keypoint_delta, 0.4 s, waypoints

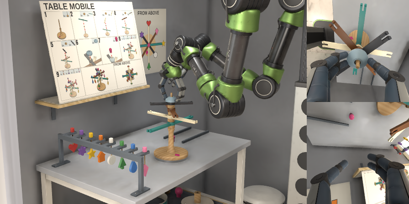R 99 355 1979, -58 81 7, -31 -14 -94, 46, tips 0 -32 146, 12 31 147, -12 30 146. L 76 380 1753, 1 100 0, -79 1 62, 45, tips 0 31 145, 12 -31 146, -12 -30 146. Base. Camera 1405, 0 22 98, 100 0 0

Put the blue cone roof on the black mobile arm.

R483542511516516463543521479t500507500i500495500m500495500 L500500500497500503504500498t500502500i500497500m500497500 B500500500
